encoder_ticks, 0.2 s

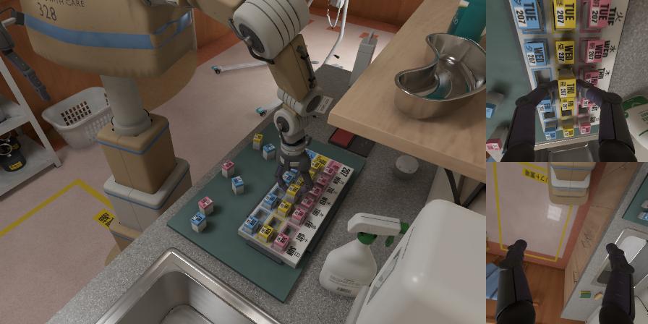R joints 116 -6 -89 100 -84 25 108, 284 -12 1274, 0 0 -100, 0 100 0, 126, tips 0 -74 146, 0 74 147. L joints 101 52 141 107 28 -16 16, 101 599 985, 3 13 -99, 23 96 14, 21, tips 0 19 145, 0 -19 146. Torso joints 742. Base. Camera 671 660 1640, -67 -25 -70, -35 94 1
3370,1982,1038,3187,1097,2336,3272,126,0,-74,146,0,74,147,3192,2645,3658,3266,2367,1865,2226,21,0,19,145,0,-19,146,742,0,0,2048

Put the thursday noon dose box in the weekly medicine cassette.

3370,1982,1039,3186,1097,2336,3271,126,0,-74,146,0,74,147,3159,2652,3692,3243,2359,1863,2236,6,0,12,143,0,-7,142,741,0,0,2048
